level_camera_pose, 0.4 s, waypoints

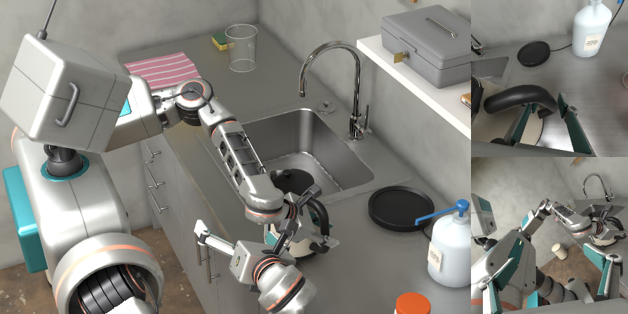R -51 971 1119, -35 24 91, 87 43 23, 144. L 169 1240 1408, 60 70 39, 23 32 -92, 42. Camera 1354, -3 58 82, 100 5 0
R487743530465524591587543523144 L542810602560570539523532408042

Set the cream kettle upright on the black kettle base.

L542799602558570542521537410031
